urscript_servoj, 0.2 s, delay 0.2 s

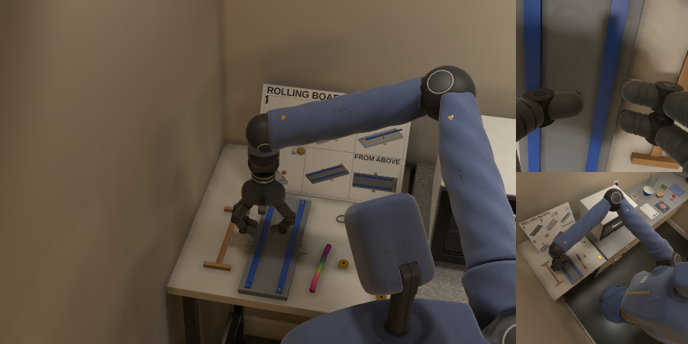R joints 115 3 -119 91 -63 23 101, 766 133 50, 1 0 -100, 23 97 0, 32, tips 0 -28 159, 15 27 160, -15 26 160. Torso joints 634. Base. Camera -790 327 1527, 77 -9 -63, -12 -99 0
servoj([2.0027, 0.0596, -2.0721, 1.5954, -1.0916, 0.4060, 1.7617])
rq_move(201)
set_thumb([0.000, -0.028, 0.159])
set_index([0.015, 0.027, 0.160])
set_middle([-0.015, 0.026, 0.160])
set_torso([0.634])
set_base([0.000, 0.000, 0.0000])

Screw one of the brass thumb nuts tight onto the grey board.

servoj([2.0949, 0.1604, -2.1206, 1.8052, -1.0169, 0.3931, 1.3918])
set_thumb([0.000, -0.029, 0.159])
set_base([0.000, 0.000, 0.0001])
